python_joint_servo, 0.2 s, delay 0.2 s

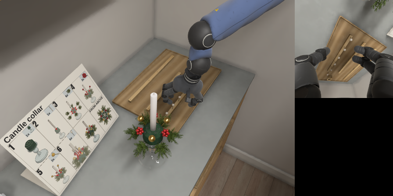R joints 92 59 -123 113 -57 -26 115, 681 -428 133, 25 -12 -96, 88 44 17, 68, tips 0 -53 177, 15 38 167, -15 36 164. Torso joints 916. Base. Camera 400 226 898, 38 -57 -73, -83 -56 0
arm.servo_j([1.611, 1.022, -2.141, 1.976, -1.000, -0.462, 2.006])
arm.gripper.move(0.068)
arm.move_thumb(0.000, -0.053, 0.177)
arm.move_index(0.015, 0.038, 0.167)
arm.move_middle(-0.015, 0.036, 0.164)
torso.move(0.916)
base.move(0.000, 0.000, 0.000)

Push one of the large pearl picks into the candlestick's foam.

arm.servo_j([1.613, 1.011, -2.166, 1.943, -0.968, -0.456, 2.050])
arm.gripper.move(0.035)
arm.move_thumb(0.000, -0.034, 0.159)
arm.move_index(0.015, 0.019, 0.161)
arm.move_middle(-0.015, 0.018, 0.160)
torso.move(0.914)
base.move(0.000, 0.000, 0.001)
